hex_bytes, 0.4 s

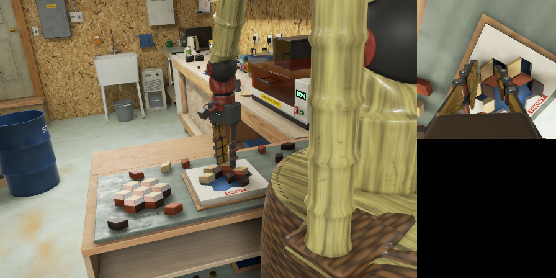R 25 436 971, 0 100 0, 71 0 -71, 30. Base. Camera 499, -3 35 94, 100 7 0

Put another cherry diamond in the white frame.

91D7F47078058047E4B6A800800800
